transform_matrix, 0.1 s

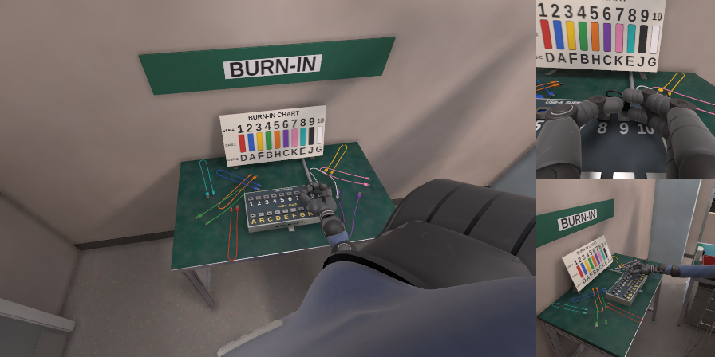R 549 -594 89, 86 -43 -27, -45 -89 -2, 2, tips 0 -15 159, 15 5 161, -15 15 161. Base. Head -35 50. Camera 113 -50 952, 53 -36 -77, -57 -82 0
matrix: 0.237 -0.450 0.861 0.549 -0.136 -0.893 -0.429 -0.594 0.962 -0.015 -0.273 0.089; gripper: 0.002; thumb: 0.000 -0.015 0.159; index: 0.015 0.005 0.161; middle: -0.015 0.015 0.161
base: 0.000 0.000 0.000
head: -0.610 0.874

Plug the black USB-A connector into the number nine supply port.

matrix: 0.239 -0.468 0.851 0.548 -0.134 -0.884 -0.448 -0.594 0.962 -0.007 -0.274 0.085; gripper: 0.000; thumb: 0.000 -0.006 0.153; index: 0.015 -0.003 0.156; middle: -0.015 0.007 0.157
head: -0.607 0.873
